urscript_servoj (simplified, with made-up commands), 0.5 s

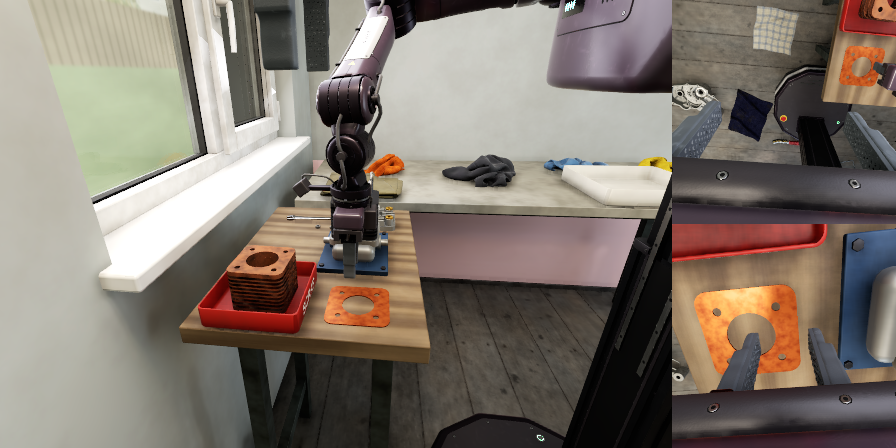R joints 85 13 -121 89 -57 -5 -13, 425 -40 62, 0 0 -100, 0 -100 0, 42. L joints 143 45 -129 115 -78 33 151, 434 228 399, 0 0 -100, 0 -100 0, 110. Torso joints 840. Base. Camera 369 512 383, 14 -91 -40, -99 -14 -2
right: servoj([1.4750, 0.2244, -2.1183, 1.5578, -0.9976, -0.0921, -0.2339])
right: rq_move(157)
left: servoj([2.4979, 0.7859, -2.2437, 2.0034, -1.3599, 0.5689, 2.6307])
left: rq_move(0)
set_torso([0.840])
set_base([0.000, 0.000, 0.0000])

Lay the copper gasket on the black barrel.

right: servoj([1.3917, 0.2024, -2.1576, 1.5098, -0.9374, -0.1444, -0.2620])
set_base([0.000, 0.000, -0.0005])
